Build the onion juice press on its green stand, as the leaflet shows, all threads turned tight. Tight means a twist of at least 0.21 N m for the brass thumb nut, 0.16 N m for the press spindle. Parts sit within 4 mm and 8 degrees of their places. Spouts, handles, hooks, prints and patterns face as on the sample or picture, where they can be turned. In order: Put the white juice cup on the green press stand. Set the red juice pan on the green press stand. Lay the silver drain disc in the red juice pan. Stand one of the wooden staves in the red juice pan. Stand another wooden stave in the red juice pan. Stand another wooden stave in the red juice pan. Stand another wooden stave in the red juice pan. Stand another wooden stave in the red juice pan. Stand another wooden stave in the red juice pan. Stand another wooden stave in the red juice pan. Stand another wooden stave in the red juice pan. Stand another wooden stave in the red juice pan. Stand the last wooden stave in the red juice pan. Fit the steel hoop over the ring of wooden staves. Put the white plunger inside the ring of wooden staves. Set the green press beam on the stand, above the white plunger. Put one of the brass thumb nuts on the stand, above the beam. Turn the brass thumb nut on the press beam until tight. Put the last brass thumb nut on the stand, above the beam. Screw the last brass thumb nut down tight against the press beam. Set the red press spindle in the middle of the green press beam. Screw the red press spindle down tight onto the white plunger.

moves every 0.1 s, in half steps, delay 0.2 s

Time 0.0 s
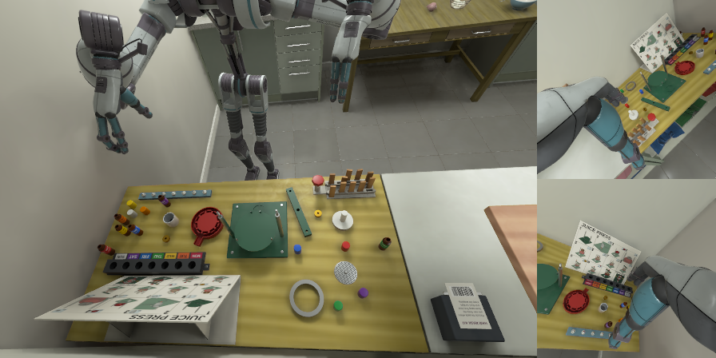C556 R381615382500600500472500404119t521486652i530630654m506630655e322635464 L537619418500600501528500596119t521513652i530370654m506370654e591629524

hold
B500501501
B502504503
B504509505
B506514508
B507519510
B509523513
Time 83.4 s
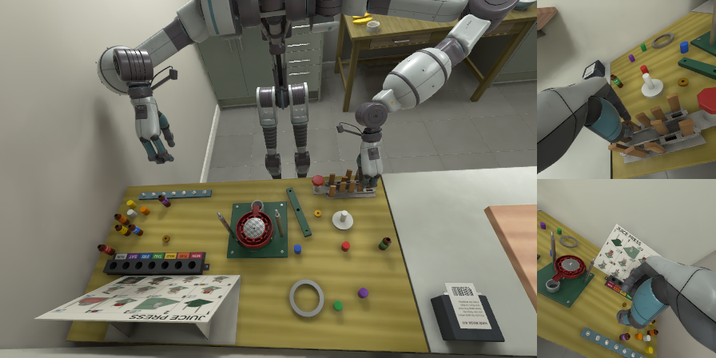C556 R398636379500600499499499400041t521527653i534589654m509588655e325629482 L562702380500600500487500599000t522457654i525431656m509446592e649598461

Lt500492497i501510496m500500497
Lt501486495i502514494m500501496
Li503515495m500500496
Lt502486496m500500496
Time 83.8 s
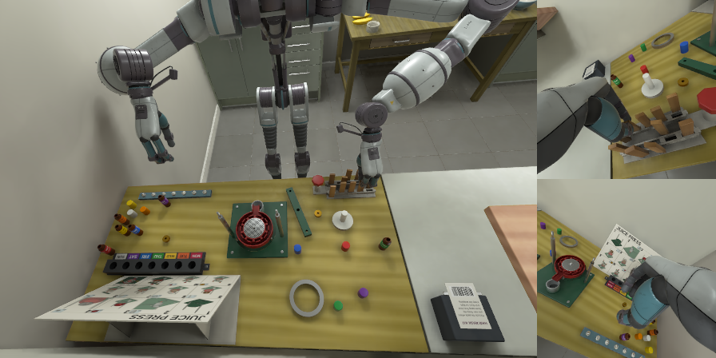C556 R398636379500600499499499400041t521527653i534589654m509588655e325629482 L562702380500600500487500599000t521456653i525433655m509446590e649598461

Lm500500496
Lm500500496
Lm500500496
hold
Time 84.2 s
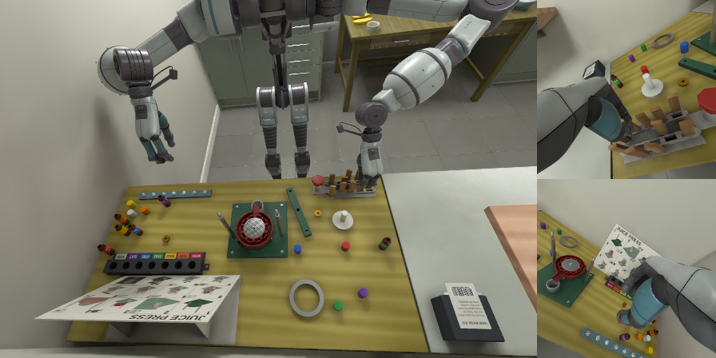C556 R398636379500600499499499400041t521527653i534589654m509588655e325629482 L562702380500600500487500599000t522455653i526433655m509446585e649598461

Lm500500496
hold
L499500502
L499498502m500498499
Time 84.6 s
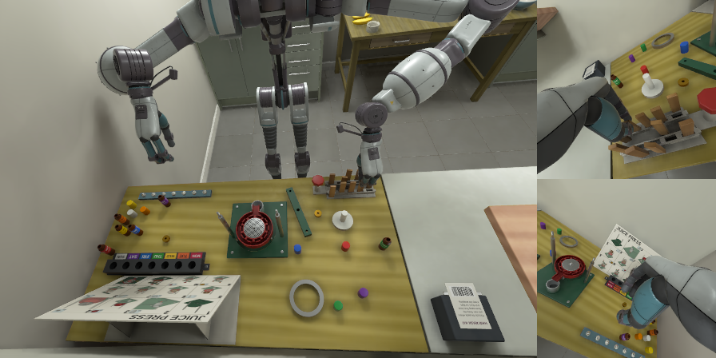C556 R398636379500600499499499400041t521527653i534589654m509588655e325629482 L562702380500600500487500599000t522455653i526433655m509446580e649598461

hold
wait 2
L500490500
L500480500
L500470500
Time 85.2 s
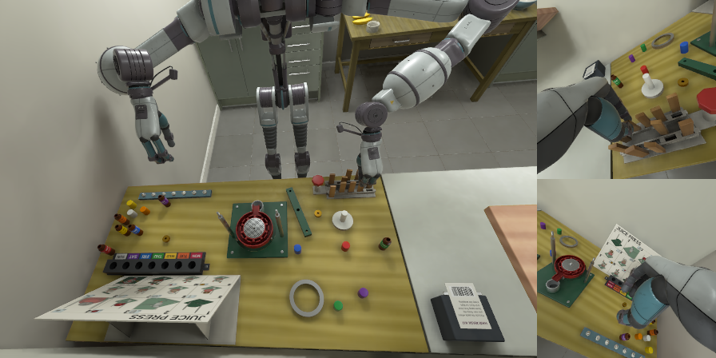C556 R398636379500600499499499400041t521527653i534589654m509588655e325629482 L562701380500600500487500599000t522455653i526433655m509444579e649598461

L499466502
L499460502
L500452500
L499430498e506474514
